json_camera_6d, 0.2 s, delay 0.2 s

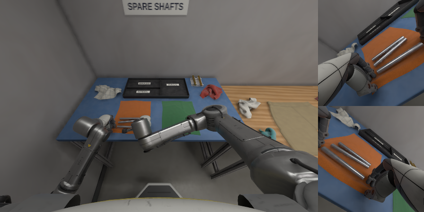R -93 146 692, 0 65 76, 1 -76 65, 15, tips 15 28 134, 25 59 136, 7 58 135, -11 56 131. L -305 142 696, 0 65 76, -1 76 -65, 14, tips 15 -27 135, 25 -59 136, 6 -57 136, -11 -59 132. Base. Head 0 48. Camera 630, 0 -67 -74
{"right": {"position": [-0.093, 0.146, 0.692], "rotation": [-1.000, -0.003, 0.006, 0.006, -0.757, 0.653], "gripper": 0.015, "thumb": [0.015, 0.028, 0.134], "index": [0.025, 0.059, 0.136], "middle": [0.007, 0.058, 0.135], "ring": [-0.011, 0.056, 0.131]}, "left": {"position": [-0.305, 0.142, 0.696], "rotation": [1.000, 0.007, -0.005, -0.009, 0.760, -0.649], "gripper": 0.014, "thumb": [0.015, -0.027, 0.135], "index": [0.025, -0.059, 0.136], "middle": [0.006, -0.057, 0.136], "ring": [-0.011, -0.059, 0.132]}, "base": [0.000, 0.000, 0.000], "head": [0.001, 0.838]}

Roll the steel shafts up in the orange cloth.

{"right": {"position": [-0.093, 0.146, 0.695], "rotation": [-1.000, -0.003, 0.007, 0.007, -0.762, 0.647], "gripper": 0.004, "thumb": [0.016, 0.033, 0.133], "index": [0.025, 0.054, 0.135], "middle": [0.007, 0.055, 0.135], "ring": [-0.011, 0.052, 0.132]}, "left": {"position": [-0.305, 0.142, 0.698], "rotation": [1.000, 0.007, -0.006, -0.009, 0.764, -0.645], "gripper": 0.000, "thumb": [0.017, -0.047, 0.130], "index": [0.023, -0.046, 0.132], "middle": [0.006, -0.050, 0.133], "ring": [-0.011, -0.051, 0.132]}, "base": [0.000, 0.000, 0.000], "head": [0.001, 0.838]}
